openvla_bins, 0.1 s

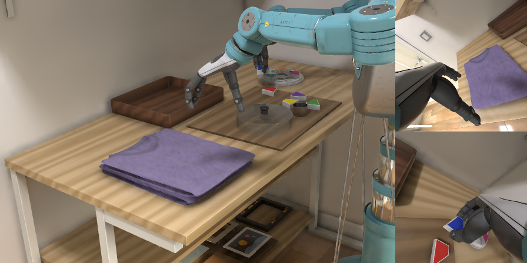R 230 -234 1994, 3 91 40, -29 -38 88, 36, tips 15 20 124, 21 70 125, 4 71 125. L 44 -62 1286, 4 91 40, 94 10 -32, 96, tips 15 12 123, 21 -106 124, 4 -106 125. Base. Camera 698, -4 -91 -40

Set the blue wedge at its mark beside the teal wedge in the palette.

141 122 142 129 145 135 57 128 128 128 128 128 128 128 128 128 128 128 128 128 128 128 255 128 128 128 128 128 128 128 128 128 128 128 128
